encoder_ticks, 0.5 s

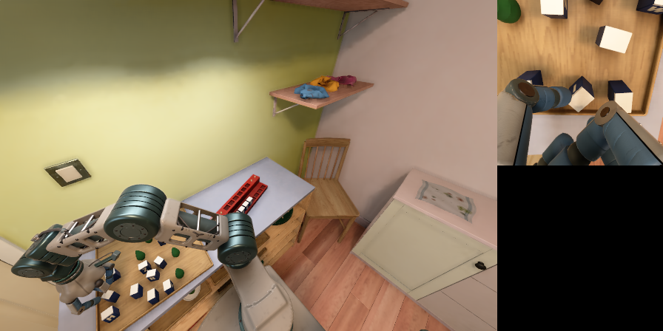R joints 8 -68 43 79 0 58 -73, 462 379 891, 0 0 -100, -68 73 0, 32, tips 0 -26 157, -23 0 98, 0 24 157, -21 0 125. Torso joints 592. Base. Camera 6 108 1576, 61 -50 -62, -64 -77 0
2144,1275,2535,2942,2049,2713,1214,32,0,-26,157,-23,0,98,0,24,157,-21,0,125,592,0,0,2048

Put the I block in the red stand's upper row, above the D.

2142,1277,2584,2952,2049,2654,1214,32,0,-27,157,-23,0,98,0,24,157,-21,0,124,592,0,0,2048
